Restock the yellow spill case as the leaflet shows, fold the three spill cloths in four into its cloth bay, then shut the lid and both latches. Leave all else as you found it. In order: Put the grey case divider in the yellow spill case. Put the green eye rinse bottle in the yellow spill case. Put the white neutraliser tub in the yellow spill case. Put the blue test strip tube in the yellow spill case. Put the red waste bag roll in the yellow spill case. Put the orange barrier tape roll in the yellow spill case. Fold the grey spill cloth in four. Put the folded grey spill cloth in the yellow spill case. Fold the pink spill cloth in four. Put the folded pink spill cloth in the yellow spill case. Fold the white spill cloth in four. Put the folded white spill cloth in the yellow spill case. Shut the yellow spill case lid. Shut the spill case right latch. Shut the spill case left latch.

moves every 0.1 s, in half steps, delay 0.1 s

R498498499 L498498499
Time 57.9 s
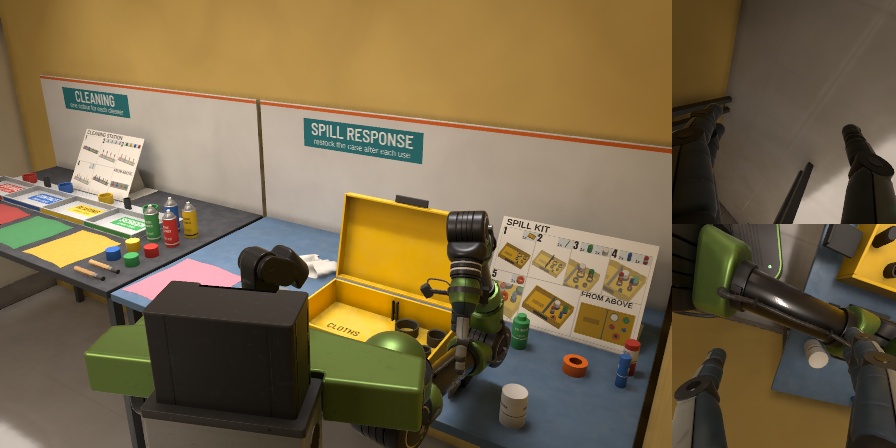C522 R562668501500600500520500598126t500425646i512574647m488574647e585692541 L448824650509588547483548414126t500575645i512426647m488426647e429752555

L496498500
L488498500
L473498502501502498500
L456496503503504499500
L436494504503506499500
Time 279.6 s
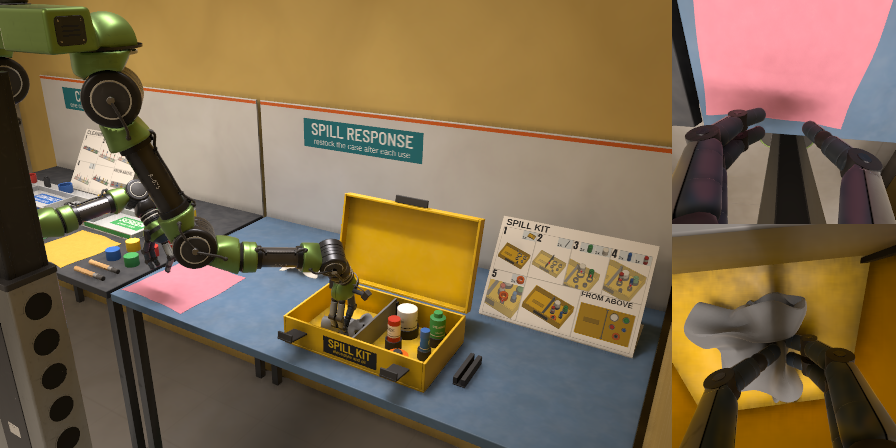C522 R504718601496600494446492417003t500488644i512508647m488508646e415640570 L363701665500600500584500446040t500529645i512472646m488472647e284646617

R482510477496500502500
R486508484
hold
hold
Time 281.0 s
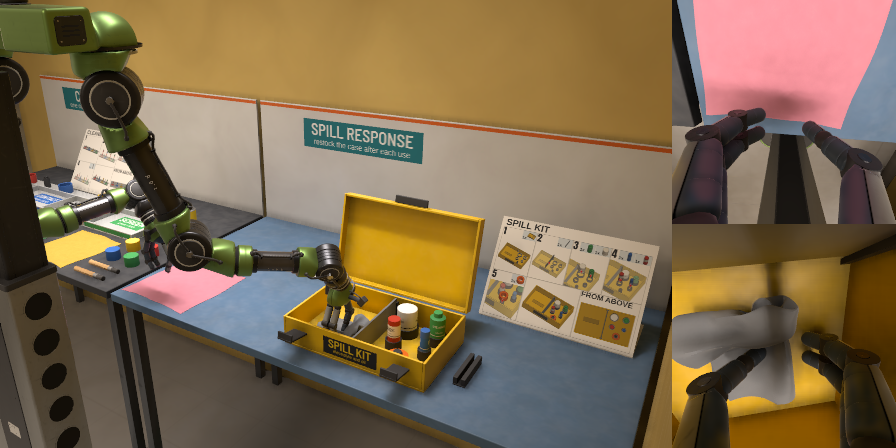C522 R501720597494599492446490417043t500468645i512528647m488528647e413641569 L364701665500600500584500445040t500529645i512472646m488472647e284646617

Ri500499500
Rt500499500
R498498499t500501500
Rt500502500
Rt500503500
hold
Rt500503499
Rt500503499
R498496499
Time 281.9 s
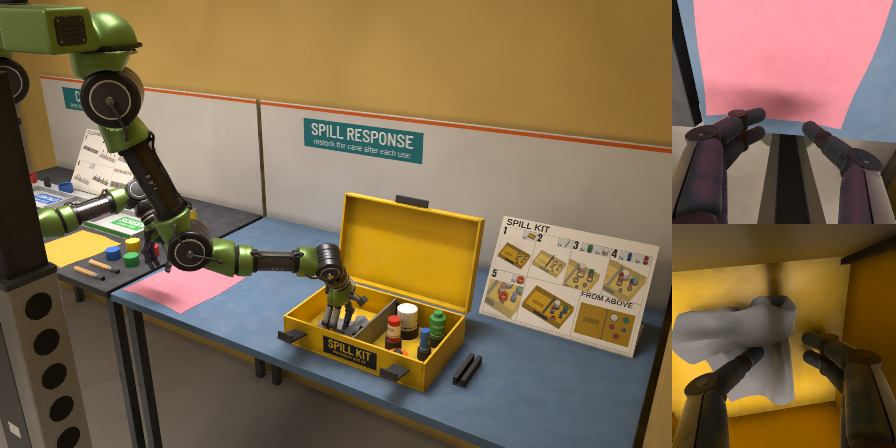C522 R501720597494599492446490417041t500470645i512528646m488528647e413641569 L364701665500600500584500446040t500529645i512472646m488472647e285646617

R497488501
R497476501
R496462502501500498500
R496450502504500498500
R495442504504500498500
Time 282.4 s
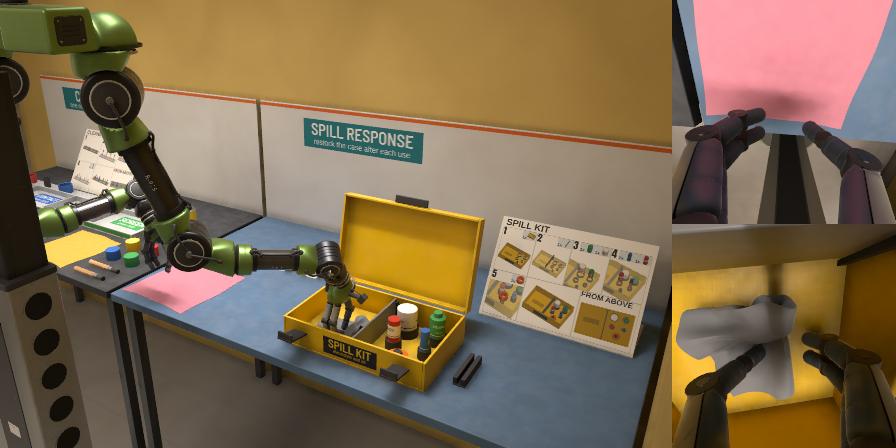C522 R502716598495600492446490417040t500471645i512528646m488528647e412642569 L364701665500600500584500446040t500529645i512472646m488472647e284646617

R495438504505500496500
R490440508505500496500
R485442512507500497500
R480444516507500497500
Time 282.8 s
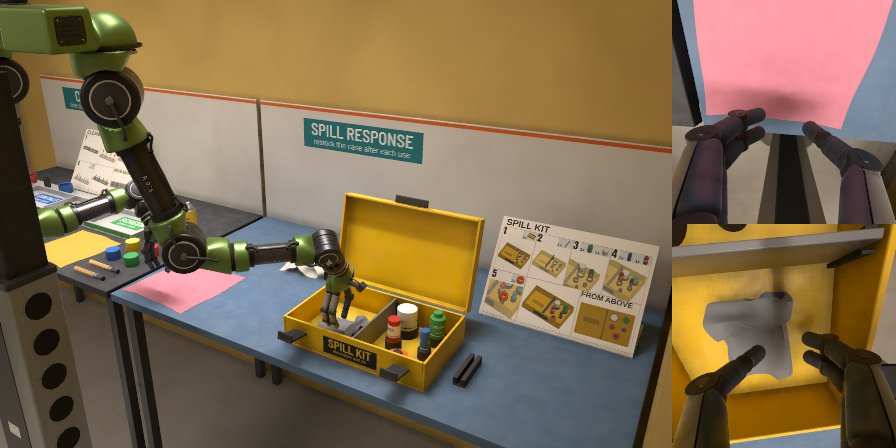C522 R501708599497600494445494416040t500471645i512528646m488528647e408643568 L363701665500600500584500446040t500529645i512472646m488472647e284646617

R478444519507500497500
R477444521507500497500
R476448520505500496500
R479454518505500496500
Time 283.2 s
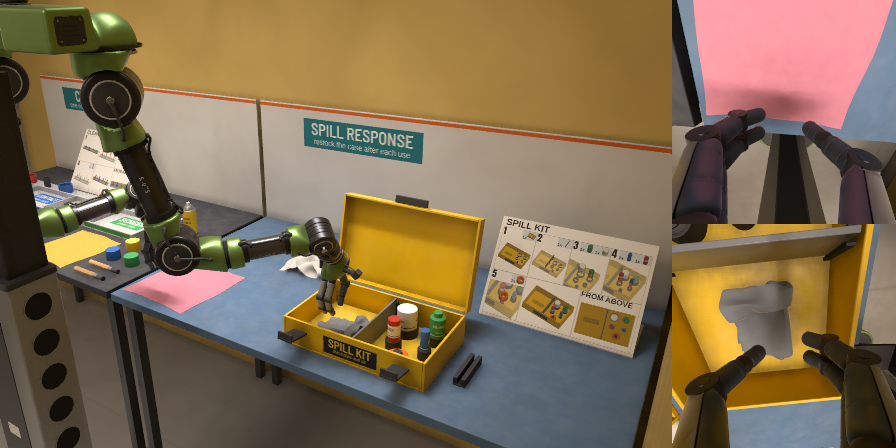C522 R498699602499600498445497416040t500471645i512528646m488528647e405644567 L363701665500600500584500446040t500529645i512472646m488472647e285646617

R483464513504500498500
R487478509
hold
hold
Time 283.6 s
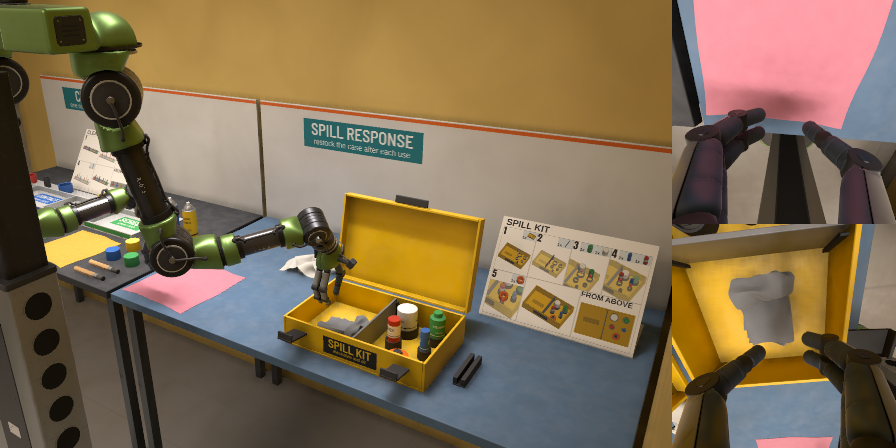C522 R496694604500600500445500416040t500471645i512528646m488528647e403644567 L363701665500600500584500446040t500529645i512472646m488472647e285646617

R498496499
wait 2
R502506501504500498500t500504500i500495500m500495500
R506514506505500496500
R512528510509500494500i500495500m500495500
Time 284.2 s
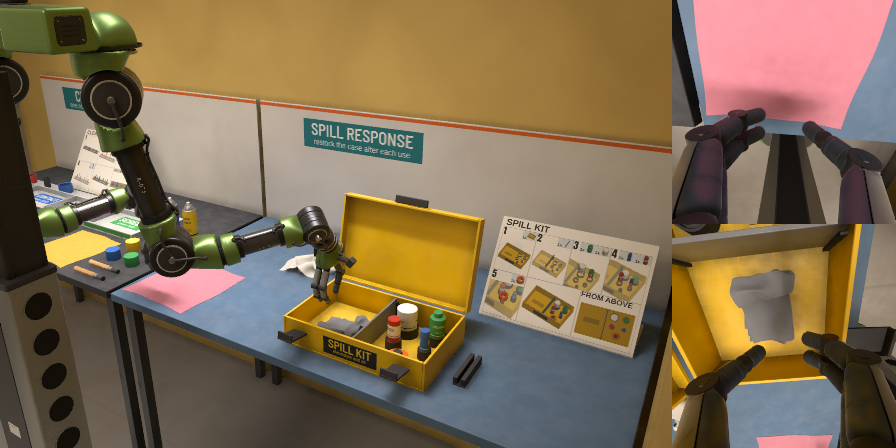C522 R496694604500600501445501416036t500473645i512526647m488526647e403644567 L363701665500600500584500446040t500529645i512472646m488472647e285646617

R519538512513500491500t500504500i500495500m500495500
R522544514515500491500i500495500m500495500
R524548515516500489500t500504500i500495500m500495500
R524548515516500489500t500504501i500495500m500495500
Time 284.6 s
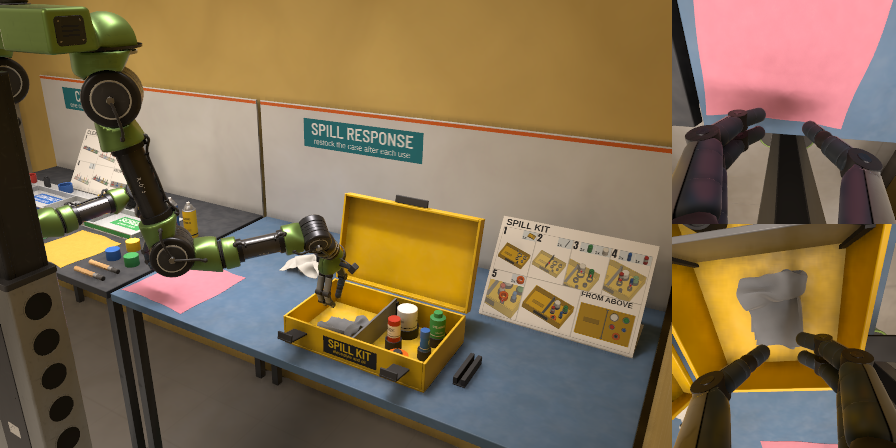C522 R499700606504600507446508416026t500477645i512520646m488521647e403644567 L363701665500600500584500446040t500529645i512472646m488472647e285646617

R523550517515500488500i500495500m500495500
R523548517515500488500t500504500i500495500m500495500
R521548516515500488500t500505500i500495500m500495500
R518546513513500491500t500506500i500495500m500495500
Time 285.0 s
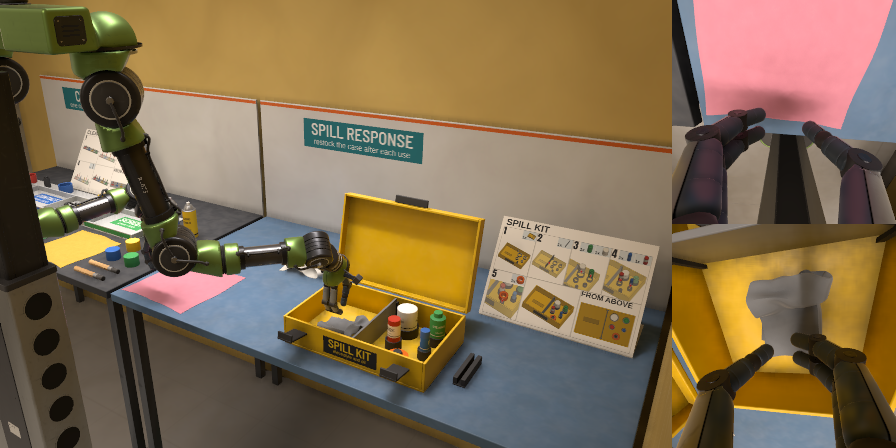C522 R503708609510598515446518417017t500481646i512514647m488515647e405643567 L363701665500600500584500446040t500529645i512472646m488472647e285646617

R515542510510500492500t500505500i500495500m500495500
R510538506t500505500i500495500m500495500
R506534506t500505500i500495500m500495500
R502534504t500505500i500495500m500495500
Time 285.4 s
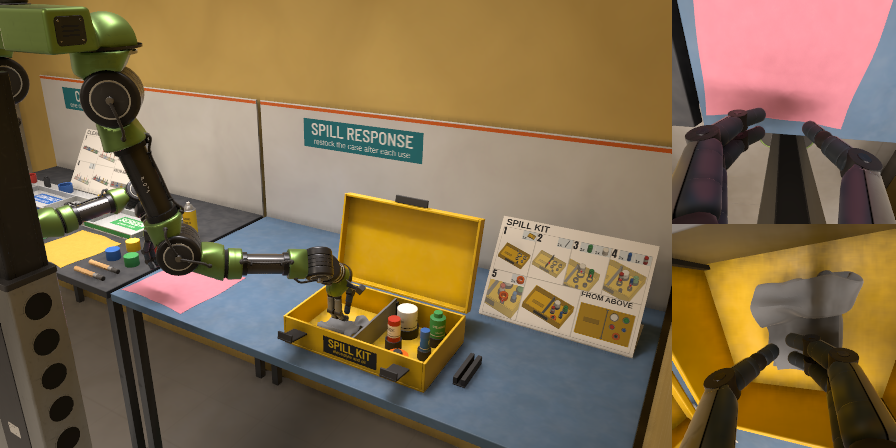C522 R506715611513597520447524418005t500487646i512509647m488510647e408643568 L364701665500600500584500446040t500529645i512472646m488472647e284646617

R501530506t500505500i500496500m500495500
R501526503i500499500m500499500
R501520503t500506497i500495498m500495498
R500516500t500512493i500490495m500490495
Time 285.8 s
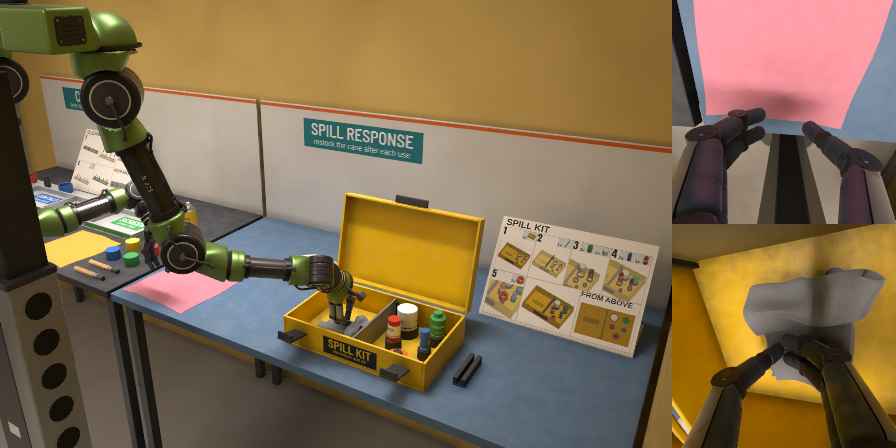C522 R507720612514597520447524419000t500493646i512505647m488505647e410642568 L364701665500600500584500446040t500529645i512472646m488472647e284646617

R498510499t500518489i500484492m500485492
Rt500518490i500485492m500485492
Ri500486493m500487493
R497500501t500515492m500487494
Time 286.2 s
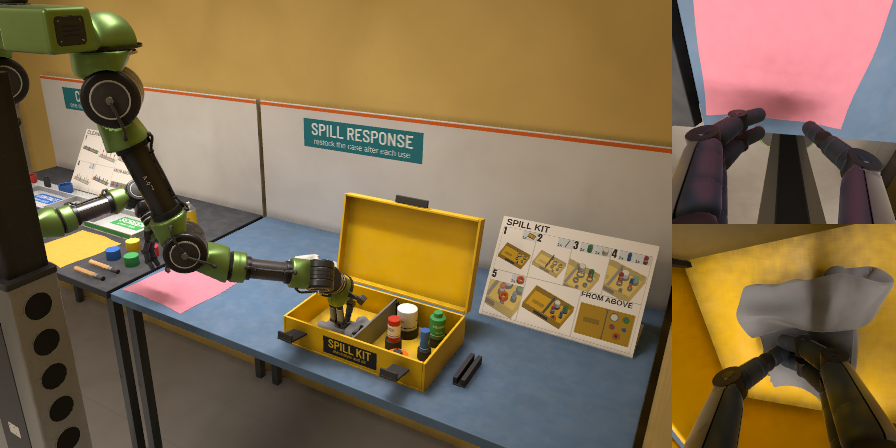C522 R507721612514597520447524418000t500498642i512501645m488502645e410642568 L363701665500600500584500446040t500529645i512472646m488472647e284646617

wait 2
R501500503
R503500507
R508500514
R510502518
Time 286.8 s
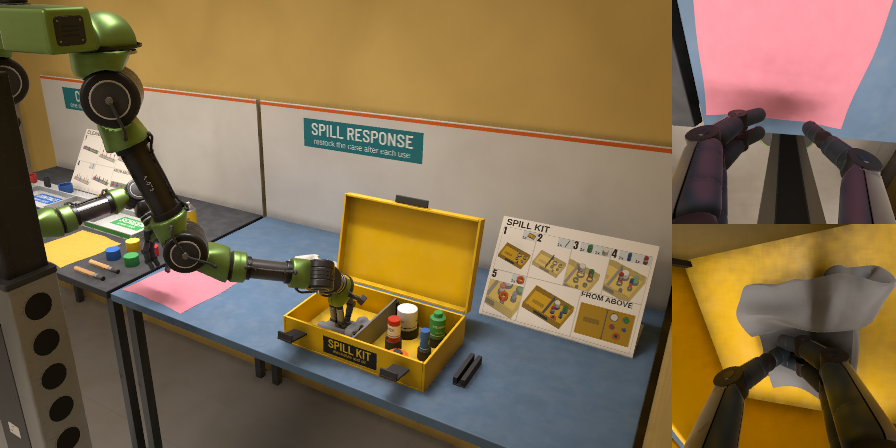C522 R507722613514597520447524419000t500498642i512501645m488501645e411642569 L363701665500600500584500445040t500529645i512472646m488472647e285646617

R512502522
R511502524
R513500525
R513500525
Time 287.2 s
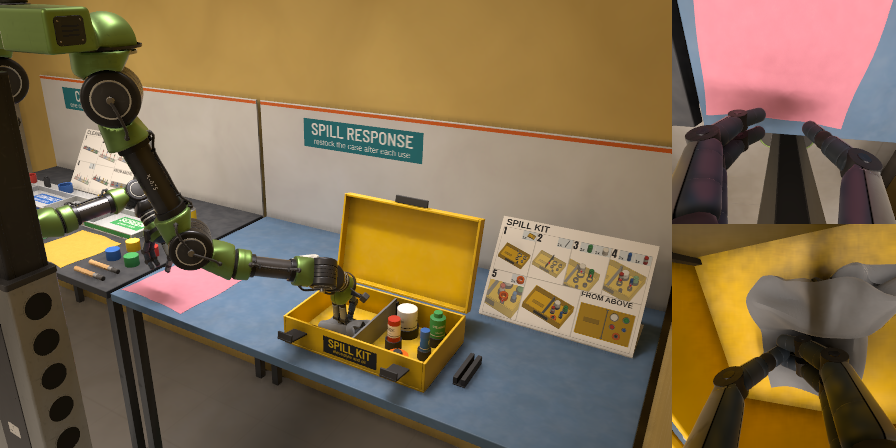C522 R509722616513597520447524419000t500498642i512501645m488501645e414641570 L363701665500600500584500445040t500529645i512472646m488472647e285646617

R514500523
R514500523
R514498523
R514498523
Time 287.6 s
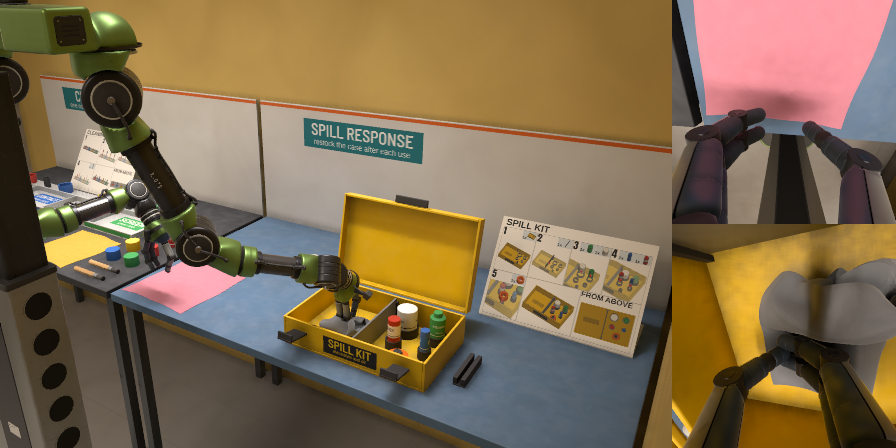C522 R512722620513597520447524418000t500498642i512501645m488501645e418639572 L363701665500600500584500446040t500529645i512472646m488472647e285646617

R512498522
R512498522
R511498524
R511498524
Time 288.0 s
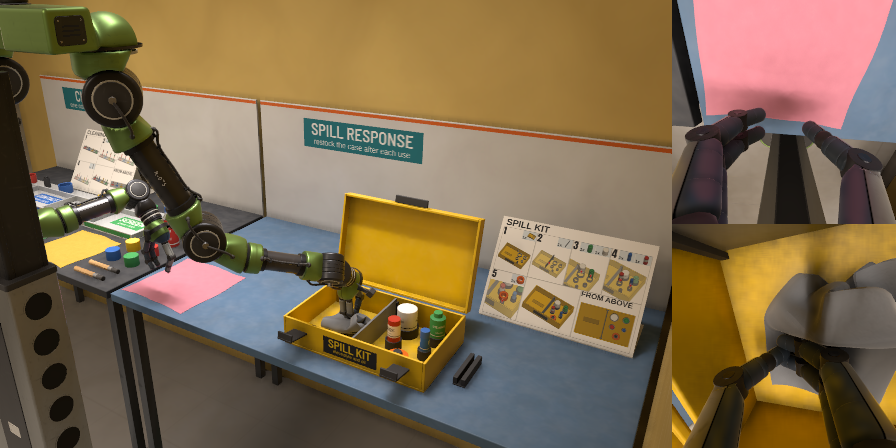C522 R514722623513597520447524418000t500498642i512501645m488501645e421637574 L364701665500600500584500446040t500529645i512472646m488472647e284646617

R511496521
R508498514
R505498508
R502498504
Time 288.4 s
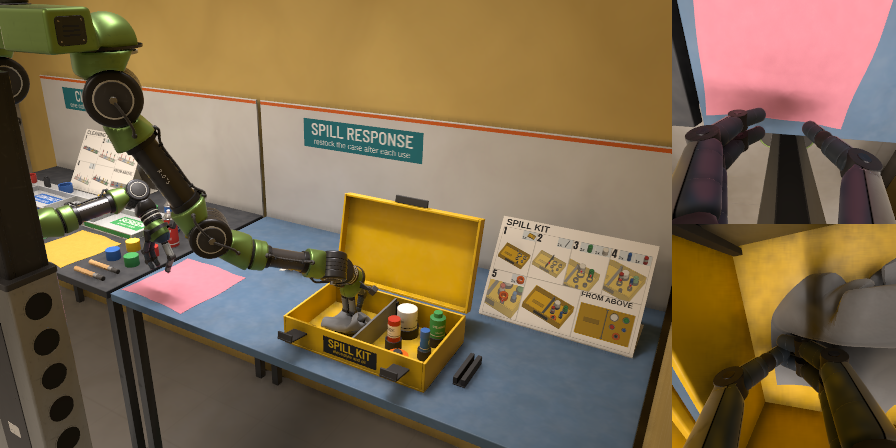C522 R515722626513597520447524419000t500498642i512501645m488501645e424636576 L364701665500600500584500446040t500529645i512472646m488472647e284646617

hold
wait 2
R496490500
R495482497
R493472496
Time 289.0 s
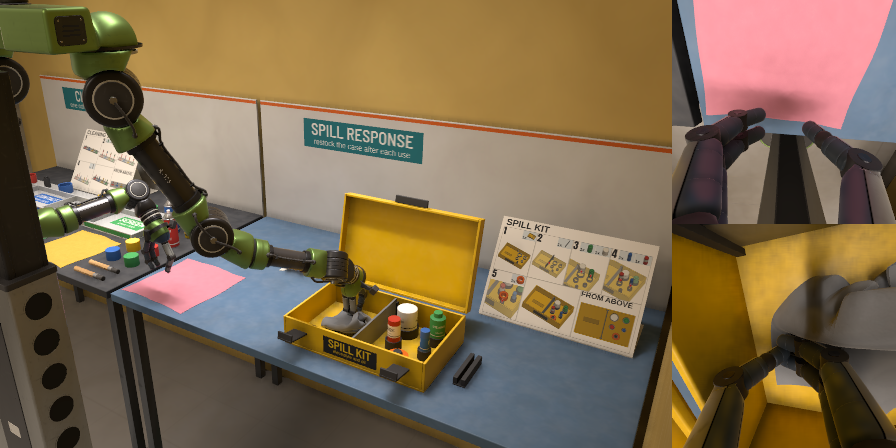C522 R516722626514597520447524418000t500498642i512501645m488501645e424636576 L364701665500600500584500446040t500529645i512472646m488472647e284646617

R492462495
R492456495
R490454494
R490452494t500512494i500489495m500489495
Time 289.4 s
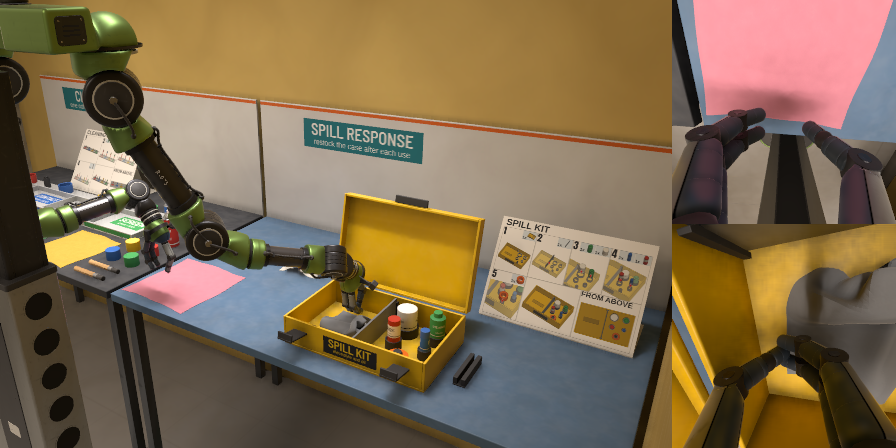C522 R515716626514597520447524418000t500498642i512501645m488501645e420638574 L364701665500600500584500446040t500529645i512472646m488472647e284646617

R488448493499500502500t500506497i500494497m500495497
R484442492495498504500t500500501i500499500m500500499
R482432491491494506500t500497501i500501501m500502501
R478428491489492507500
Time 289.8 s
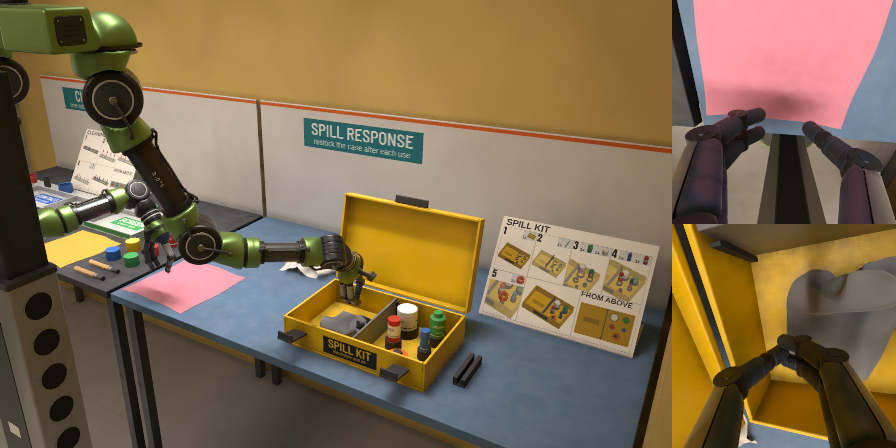C522 R513708625513597519448523418000t500496644i512502646m488503645e416640573 L364701665500600500584500446040t500529645i512472646m488472647e284646617

R476424490486492508500i500501500
R476422490486492508500
R473422490486492508500
R467428493486490508500
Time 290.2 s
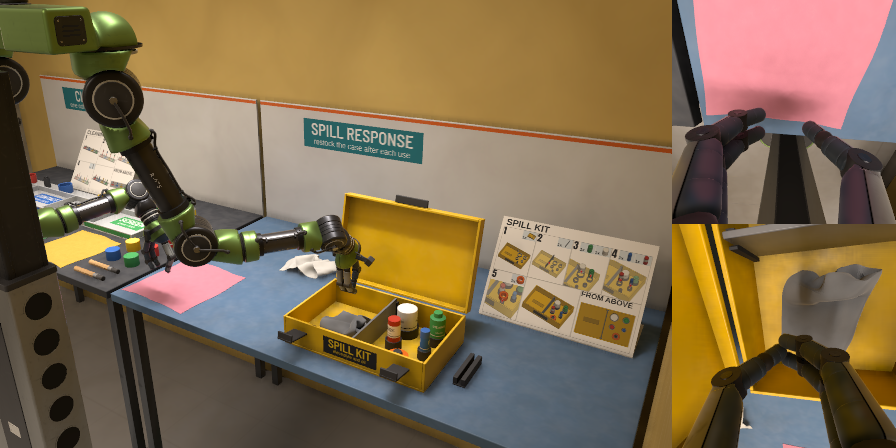C522 R510697623508599513451515414000t500494644i512503646m488503646e415640573 L364701665500600500584500446040t500529645i512472646m488472647e284646617

R459438498486488508500i500499500
R446450506485486509500
R438462513485486509500
R439472514487488509500
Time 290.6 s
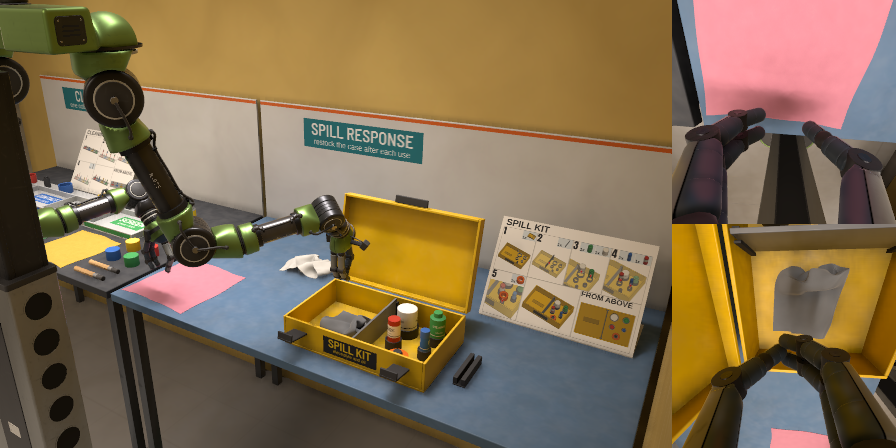C522 R504688623504600506456507411000t500494644i512503646m488503646e413641573 L364701665500600500584500446040t500529645i512472646m488472647e284646617

R449480513491490506500t500501500
R467488508m500499499
R481494504496496502500
hold
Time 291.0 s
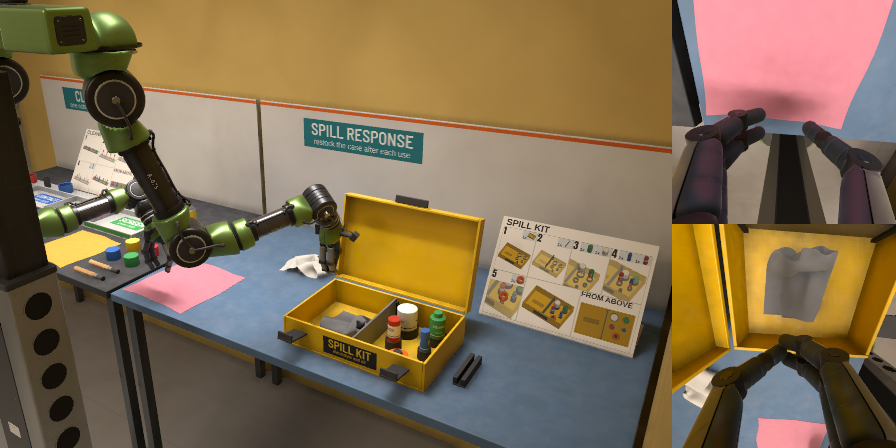C522 R496685625501600501460501408000t500495644i512503646m488503646e410641574 L363701665500600500584500445040t500529645i512472646m488472647e284646617

hold
Rm500499500
hold
Rt500501500i500499499 L498500499
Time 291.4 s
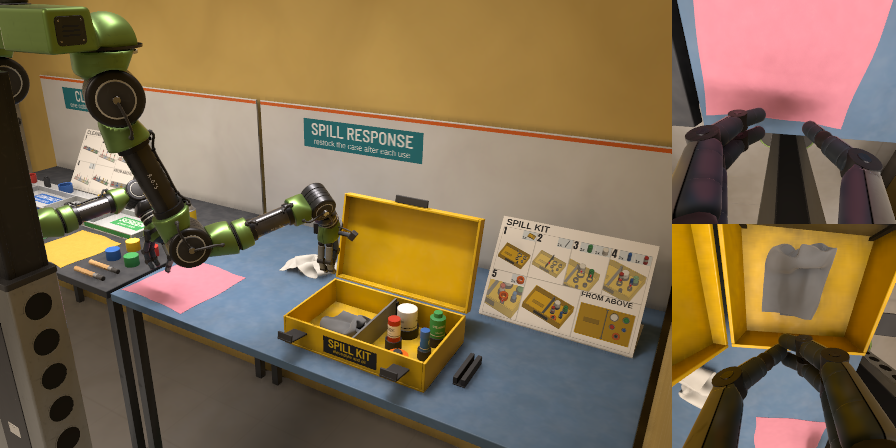C522 R496685625500600500461500408000t500495644i512503646m488503646e410641574 L364701665500600500584500446040t500529645i512472646m488472647e284646617

R498508499e502510501 L498510499e502510501
R498524499e502526501 L498526499e502528501
R498544499e500544500 L498544499e502544501
R498556499e500554500 L498558499e500554500
R498560499e500558500 L497560501e500558500
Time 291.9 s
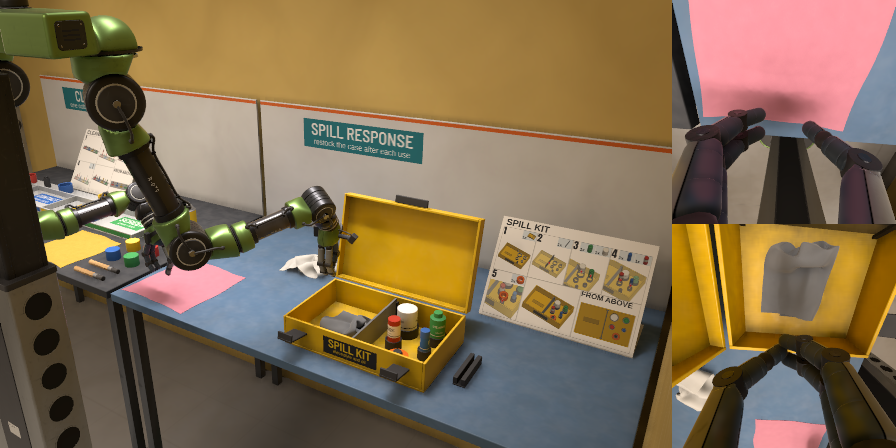C522 R496689625500600500461500408000t500495644i512503646m488503646e411646574 L364705665500600500584500446040t500529645i512472646m488472647e284651617

R497550498e500556500 L497552501e500556500
R497534498e502540501 L497534501e500542500
hold
hold
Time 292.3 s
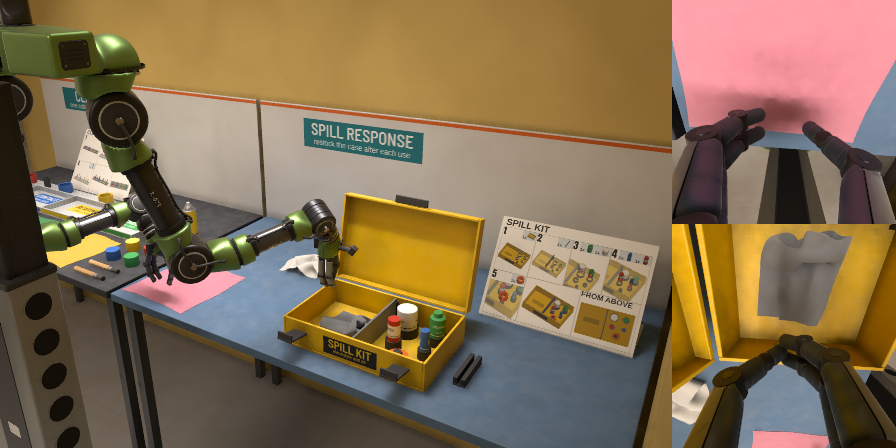C522 R496697625500600500461500408000t500495644i512503646m488503646e410654574 L364713665500600500584500446040t500529645i512472646m488472647e284658617

hold
hold
R500500500500492500500t500499500i500499500m500500499 L498500499
R504500500500484500500t500493501i500507501m500507501
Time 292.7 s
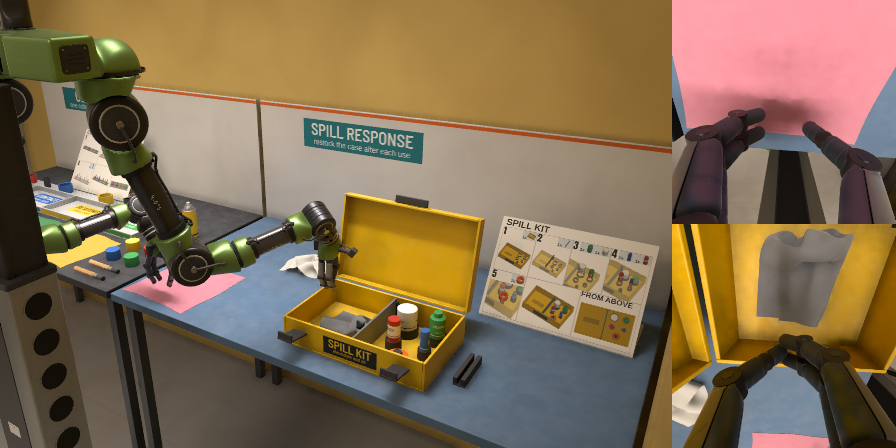C522 R496698625500600500461500408000t500495644i512503646m488503646e411654574 L363714665500600500584500446040t500529645i512472646m488472647e285658617

R510500499500472500500t500484502i500517501m500517501
R515502498500462500500t500481501i500517500m500520501
R519502500500456500500i500516500m500516500
R520502498503454499500t500492500
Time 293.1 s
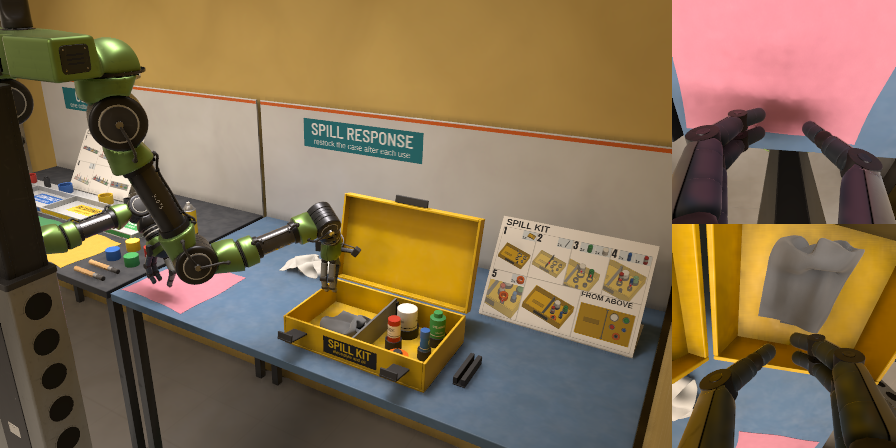C522 R498698625500600500478500403025t500478645i512519646m488521647e415652575 L363714665500600500584500446040t500529645i512472646m488472647e285658617

R519504500502452501500
R520504498500452500500
R520502498500452500500
R520502498500452500500
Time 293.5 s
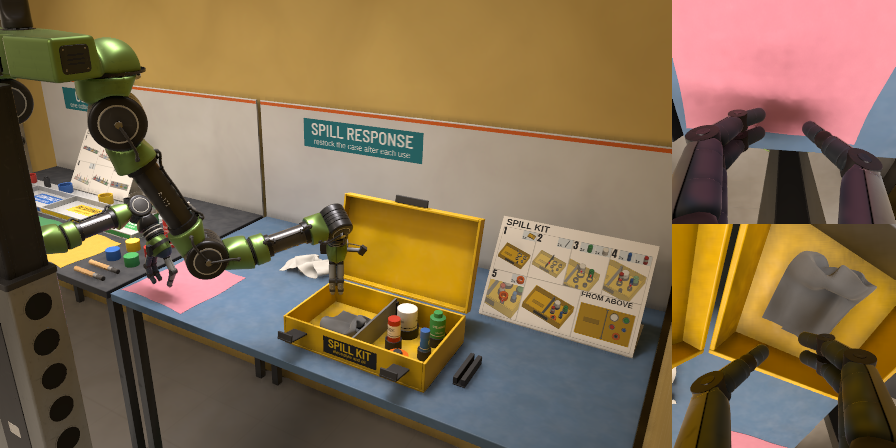C522 R501699625500600500503500400033t500475646i512524647m488524647e421650576 L364714665500600500584500446040t500529645i512472646m488472647e285658617

R519502500500452500500
R519504500500452500500
R517512499500452500500
R518520502503452499500
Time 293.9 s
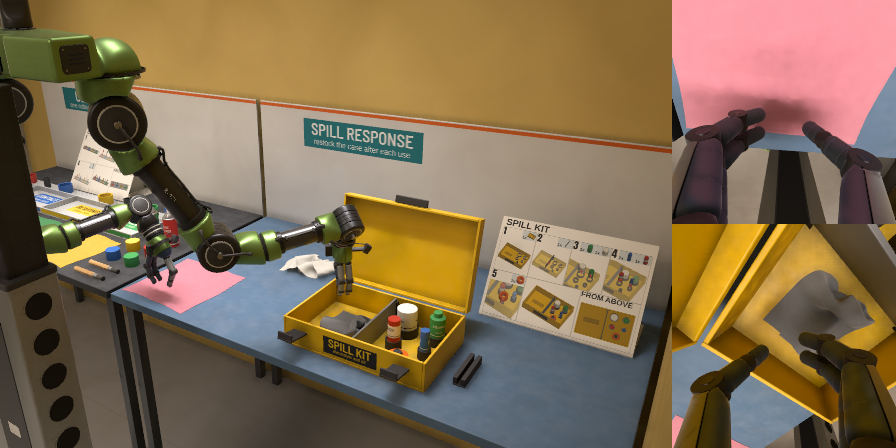C522 R505700625500600500529500404033t500475646i512524647m488525647e428646578 L364714665500600500584500446040t500529645i512472646m488472647e284658617

R517534503503452499500
R516544505501452498500
R517552506501452498500
R516554508501452498500
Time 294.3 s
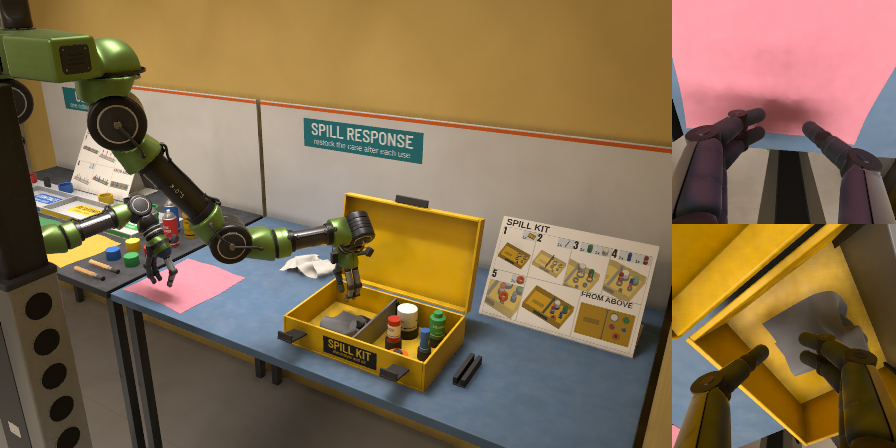C522 R508707625500600501552500415033t500475646i512524647m488525647e436640581 L364714665500600500584500446040t500529645i512472646m488472647e284658617

R514548509501458498500
R508538505501466498500
R503524502
hold
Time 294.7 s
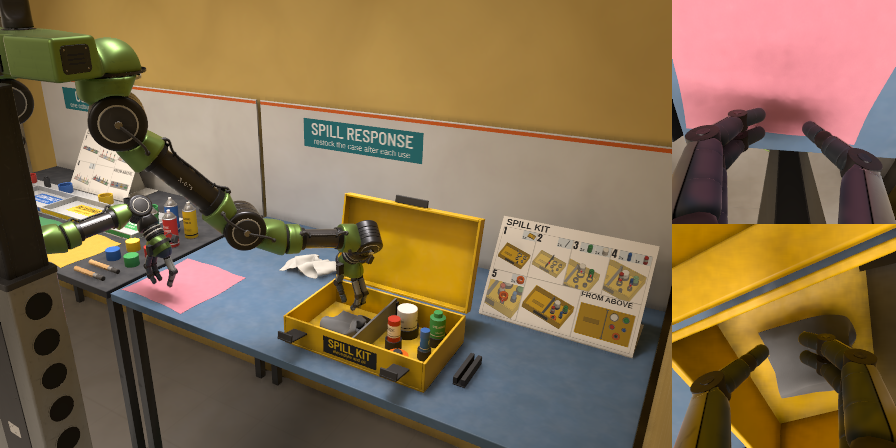C522 R510714627501600501568501427033t500475646i512524647m488525647e443634584 L364714665500600500584500446040t500529645i512472646m488472647e284658617

hold
hold
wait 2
R497504501
R496510500
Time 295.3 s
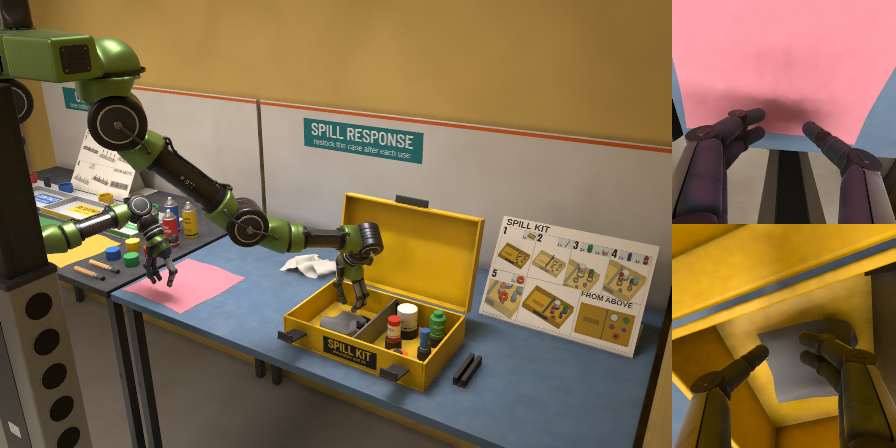C522 R510714627501600501569501428033t500475646i512524647m488525647e444633584 L364714665500600500584500446040t500529645i512472646m488472647e284658617

R496520500
R494528498
R494530498
R496528500
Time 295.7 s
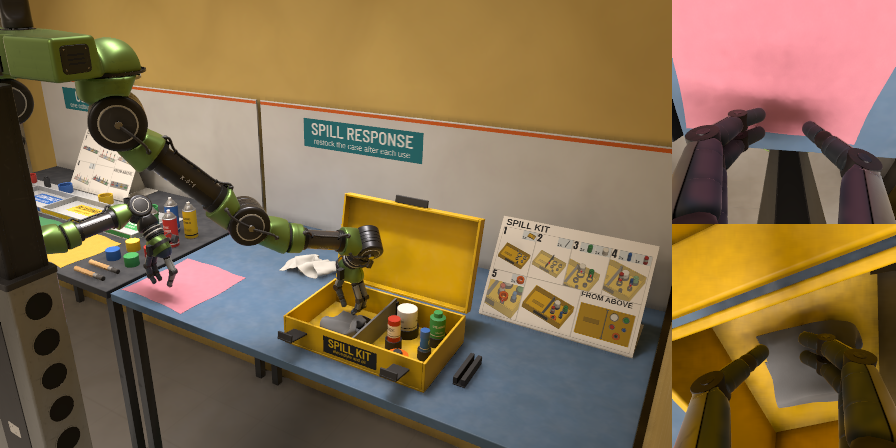C522 R510718627501600501569501428033t500475646i512524647m488525647e446631585 L364714665500600500584500446040t500529645i512472646m488472647e284658617

R498522499
R497518498
R497512498
R496510500
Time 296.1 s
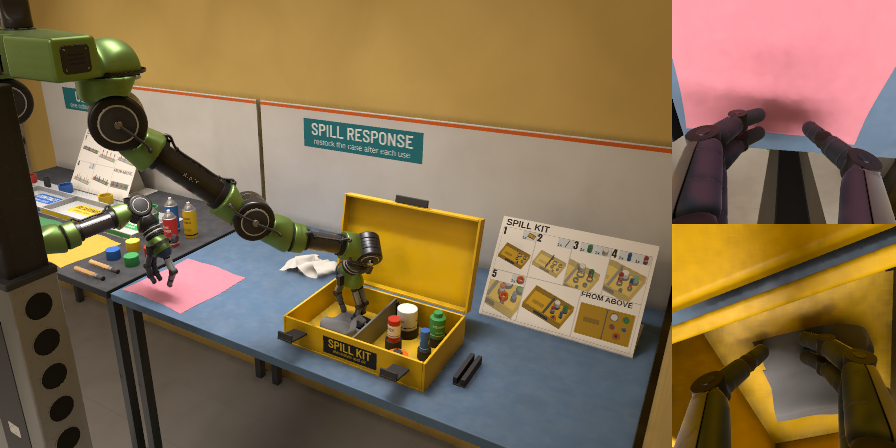C522 R510721626501600501569500428032t500475646i512524647m488524646e448629586 L364714665500600500584500445040t500529645i512472646m488472647e284658617

hold
hold
R496508500502498501500m500501502
hold
